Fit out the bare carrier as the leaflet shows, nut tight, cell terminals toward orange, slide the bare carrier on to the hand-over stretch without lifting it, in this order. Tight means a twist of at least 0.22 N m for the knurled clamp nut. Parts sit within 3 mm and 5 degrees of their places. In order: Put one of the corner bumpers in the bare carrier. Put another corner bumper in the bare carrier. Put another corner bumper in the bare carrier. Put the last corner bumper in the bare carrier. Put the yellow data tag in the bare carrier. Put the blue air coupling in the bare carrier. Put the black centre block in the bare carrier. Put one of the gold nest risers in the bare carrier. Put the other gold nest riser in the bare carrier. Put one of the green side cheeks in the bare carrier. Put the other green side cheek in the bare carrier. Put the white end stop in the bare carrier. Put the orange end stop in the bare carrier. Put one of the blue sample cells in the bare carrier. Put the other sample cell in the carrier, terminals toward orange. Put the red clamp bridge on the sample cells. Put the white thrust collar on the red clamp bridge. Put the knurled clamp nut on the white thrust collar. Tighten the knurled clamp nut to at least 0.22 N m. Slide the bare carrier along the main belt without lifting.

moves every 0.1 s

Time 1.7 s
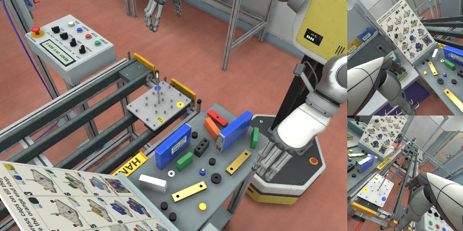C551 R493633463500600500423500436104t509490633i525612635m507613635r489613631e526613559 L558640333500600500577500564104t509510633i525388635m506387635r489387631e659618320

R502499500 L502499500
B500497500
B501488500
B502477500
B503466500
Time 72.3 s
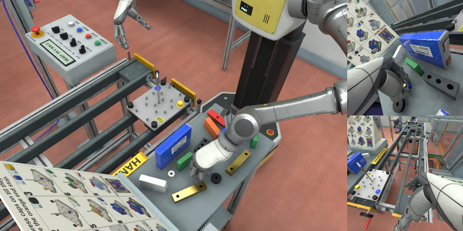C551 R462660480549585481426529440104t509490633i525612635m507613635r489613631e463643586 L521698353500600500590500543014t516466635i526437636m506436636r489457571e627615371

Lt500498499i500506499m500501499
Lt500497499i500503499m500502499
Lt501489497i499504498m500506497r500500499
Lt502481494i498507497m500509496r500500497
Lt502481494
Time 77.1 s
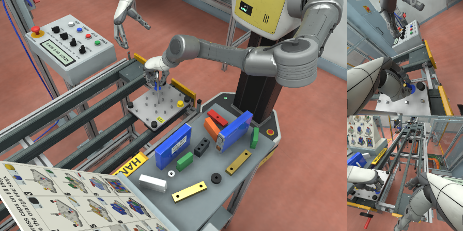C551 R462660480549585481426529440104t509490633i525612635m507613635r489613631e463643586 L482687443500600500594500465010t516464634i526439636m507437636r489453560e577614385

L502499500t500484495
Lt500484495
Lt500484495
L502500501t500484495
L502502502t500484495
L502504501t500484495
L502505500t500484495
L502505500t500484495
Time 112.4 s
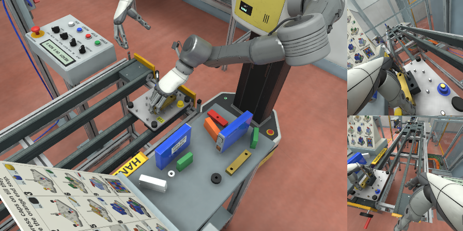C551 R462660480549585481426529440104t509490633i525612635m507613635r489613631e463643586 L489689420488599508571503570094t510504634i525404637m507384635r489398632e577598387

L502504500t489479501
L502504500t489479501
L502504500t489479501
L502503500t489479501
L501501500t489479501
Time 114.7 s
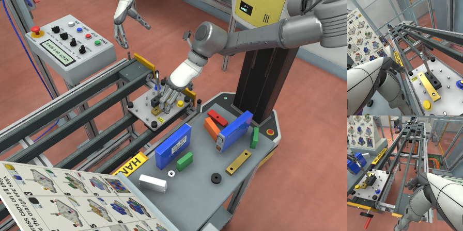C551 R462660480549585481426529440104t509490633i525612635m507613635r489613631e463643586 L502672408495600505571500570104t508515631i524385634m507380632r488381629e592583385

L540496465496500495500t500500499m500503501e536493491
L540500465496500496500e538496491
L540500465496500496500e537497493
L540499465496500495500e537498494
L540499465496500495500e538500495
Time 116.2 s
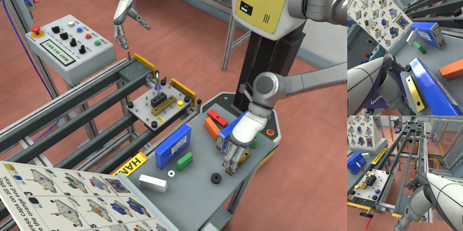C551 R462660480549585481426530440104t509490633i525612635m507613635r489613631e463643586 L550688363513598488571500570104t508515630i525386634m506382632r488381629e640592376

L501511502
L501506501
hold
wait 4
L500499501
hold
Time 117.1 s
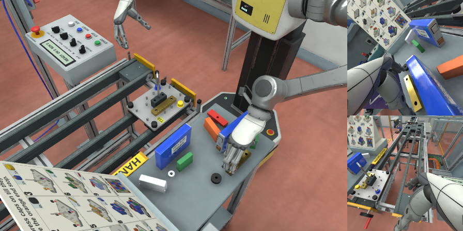C551 R462660480549585481426529440104t509490633i525612635m507613635r489613631e463643586 L550691363512598487571500570104t508515630i525386634m506382632r488381629e639594375

L500499501
hold
hold
L501505501500500501500e495502499
L500512501499500501500
L500516500
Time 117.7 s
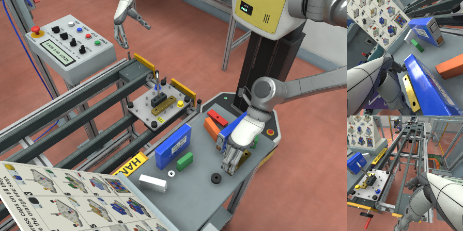C551 R462660480549585481426529440104t509490633i525612635m507613635r489613631e463643586 L550693363512598487571501570104t508515630i525386634m506382632r488381629e637595375

L501516500
L501512501
L501508501
hold
hold
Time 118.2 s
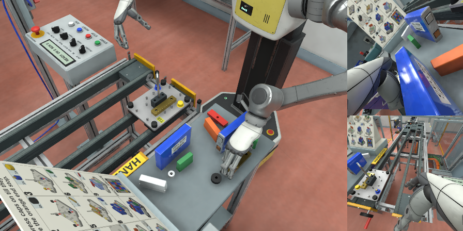C551 R462660480549585481426529440104t509490633i525612635m507613635r489613631e463643586 L550699363512598487571501570104t508515630i525386634m506382632r488381629e636599373

hold
Lt500498502i500505501m500503502r500505502
Lt501494503i500506501m500506503r500509502
Lt501491503m500509502r500511502
Lt500497501m500505501r500504501
Lt500501500m500499500r500501500
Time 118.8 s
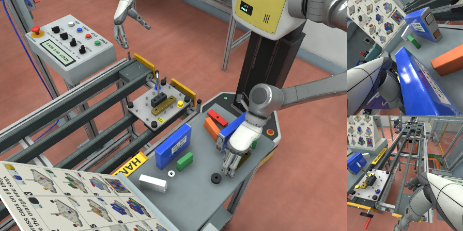C551 R462660480549585481426529440104t509490633i525612635m507613635r489613631e463643586 L550699363512598487571501570104t508513632i525396637m506387635r488390631e636599373

L501500501
Lt500494501i500494498m500503500
Lt500484503i499500500m500507501r500503501
Lt500475503i499506501m500510501r501505501
Lt500475503i500508501m500510501r501506501
Lt500475504i500508501m500515501
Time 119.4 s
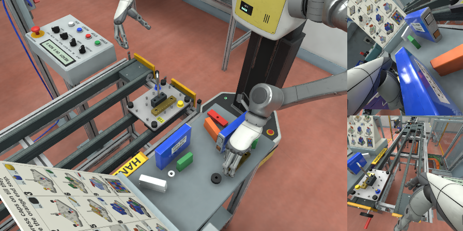C551 R462660480549585481426529440104t509490633i525612635m507613635r489613631e463643586 L550699363511598486571502570096t509507633i524404639m506386635r488391631e636599373

L501495500t499476504i500502500m500518501r501507501
L501487501501500499500t499476504i500498499m500519501r501506501
L500476501t499476503m500520500e502483504
L500465502t498476503i500494499
L496456506t498476503
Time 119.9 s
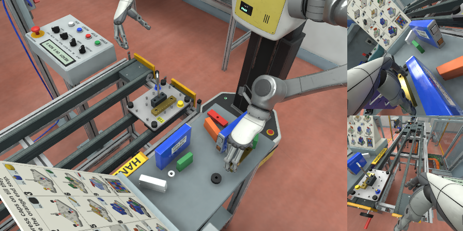C551 R462660480549585481426530440104t509490633i525612635m507613635r489613631e463643586 L550688363512598487571500570094t509506634i525407639m506385635r488393631e638594375

L488451512t498477503i500495499
L480452518t498477503e486474507
L474457524t498477503e476474507
L471460526500500499500t498477503m500520501e471475507
L470461528t497477503e469476508
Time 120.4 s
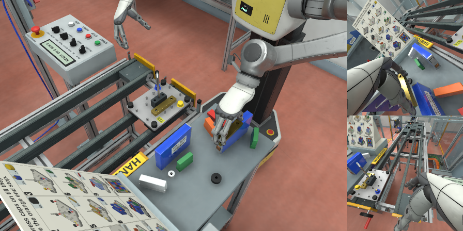C551 R462660480549585481426530440104t509490633i525612635m507613635r489613631e463643586 L537665374512598488571500570094t509506634i525407639m506385635r488394632e632581379

L470462528t497477503e468476509
L471462528t497477503e468476511
L470462528t497477503e468476514
L470463528t497477503m500521501e468477516
L469465528t497477503e467478517
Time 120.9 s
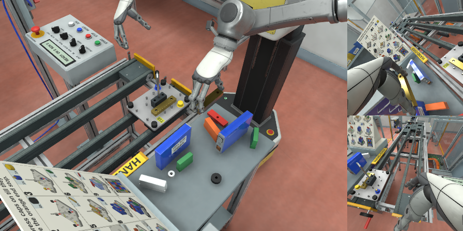C551 R462660480549585481426530440104t509490633i525612635m507613635r489613631e463643586 L521646389513598488571500570094t509506634i525407639m506386635r488394632e617568386

L467467529t496477503r502504500e464480518
L465474532t496477503e460484520
L463482534t496477503e457489521
L463492535500499501500t499486501i499500499m500504500r500501500e454494521
L462497535t498491498i500502498m500498499e453497522
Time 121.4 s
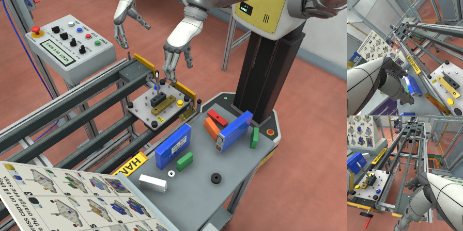C551 R462660480549585481426529440104t509490633i525612635m507613635r489613631e463643586 L501637408513598488571500571060t513483638i524409639m506404636r490397632e596559397

L469499528t497520496i501483496m500489500r499497500e462500519
L486499514t497522496i501483496
L499499503i501488497
Li500499499
hold
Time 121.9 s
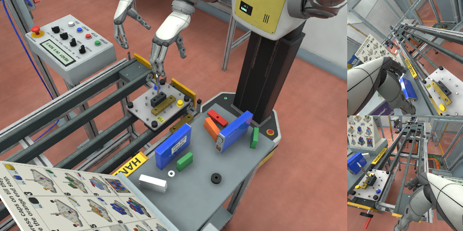C551 R462660480549585481426529440104t509490633i525612635m507613635r489613631e463643586 L495637413512599488571500571092t510503634i525395635m506395636r489395632e587559402

hold
hold
L501500498500500501500t500503500i500497500m500497500r500496500
L501502495500500502500t499506499i500495500m500494499r500493500
L500505491499500504500t499509498i500491498m500491498r500490498
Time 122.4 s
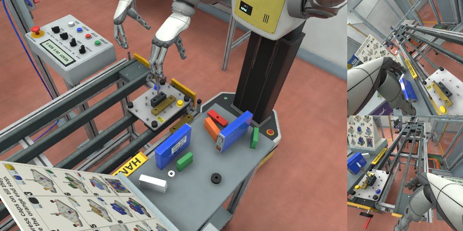C551 R462660480549585481426529440104t509490633i525612635m507613635r489613631e463643586 L494638412510599488571502571100t509507633i525390635m507390635r489389632e587560401

L498508488499500505500t499510496i500490496m500490496r500490496
L497513485499499507500
L497517483498499509500
L497521482498500510500m500498500
L497526481498500511500
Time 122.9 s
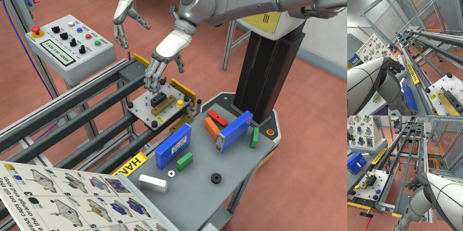C551 R462660480549585481426529440104t509490633i525612635m507613635r489613631e463643586 L491647403496599485569514571104t508516630i525381631m507381632r489381628e588567395

L497532481497499512500e499531482
L497537483497499512500e498535482
L498542486497500513500e497542481
L499545487498500513500e498547481
L500547490498500512500e496550484
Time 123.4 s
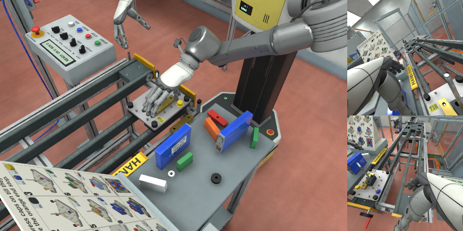C551 R462660480549585481426529440104t509490633i525612635m507613635r489613631e463643586 L488668395474595480563532571104t508516630i525381631m507381632r489381628e588586385

L500548492498499511500e494550488
L500546494499499508500e492544493
L500542496e491537497
L501536498e493531498
L502530500e493524500
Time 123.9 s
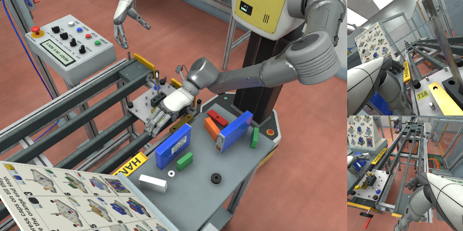C551 R462660480549585481426529440104t509490633i525612635m507613635r489613631e463643586 L487691392467592478559538571104t508516630i525381631m507381632r489381628e585607382

R502499500 L502521500
L501512500
L501505500
hold
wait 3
L502499499
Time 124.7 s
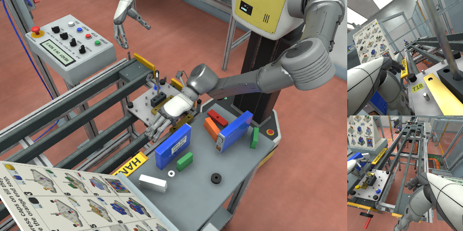C551 R462660480549585481426529440104t509490633i525612635m507613635r489613631e463643586 L487696392467592478559539571104t508516630i525381631m507381632r489381628e583612382

hold
hold
hold
L502500499
L502502498
L502504498
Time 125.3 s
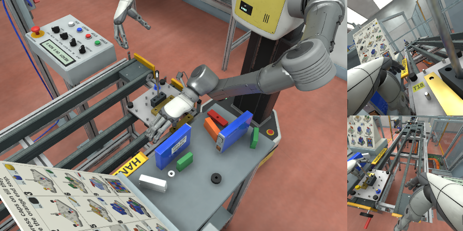C551 R462660480549585481426529440104t509490633i525612635m507613635r489613631e463643586 L487696392467592478559539571104t508516630i525381631m507381632r489381628e584613381

L502505498
L501505499
L501505500
L501504500
L501504500
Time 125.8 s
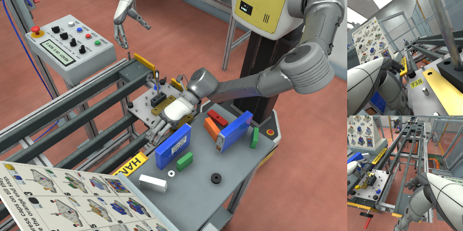C551 R462660480549585481426529440104t509490633i525612635m507613635r489613631e463643586 L487699391467592478559539571104t508516630i525381631m507381632r489381628e584615381

L502504500
L502504500
L502505500
L501499500
hold
